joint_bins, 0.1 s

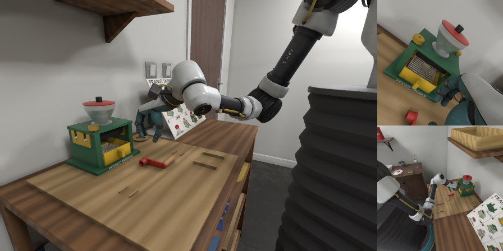R joints -3 24 109 -19 -89 68, 385 -455 108, 5 -15 -99, 41 -90 16, 34, tips 15 22 124, 23 70 125, 6 71 125, -10 40 66, -21 39 59. Torso joints 448. Base. Camera 572 45 303, -53 -79 -29, -83 55 2

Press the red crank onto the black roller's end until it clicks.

133 129 121 136 128 127 62 129 134 127 128 125 127 128 125 127 128 128 128 128 128 128 128 128 128 128
